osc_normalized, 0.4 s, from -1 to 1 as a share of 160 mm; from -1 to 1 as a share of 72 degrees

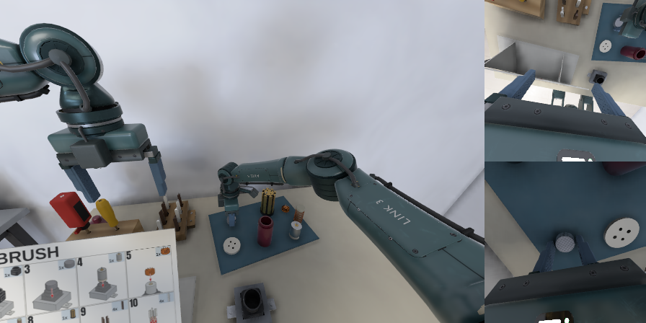R 562 -38 26, 1 0 -100, -100 1 -1, 42. L 384 162 331, 0 0 -100, 0 -100 0, 110. Base. Head -9 29. Camera 119 -14 528, 86 -13 -49, -15 -99 0

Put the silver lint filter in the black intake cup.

[0.000, -0.001, 0.031, 0.000, 0.000, 0.000, 0.43, 0.000, 0.000, 0.000, 0.000, 0.000, 0.000, -1.00, 0.000, 0.000, 0.000, 0.000, 0.000]
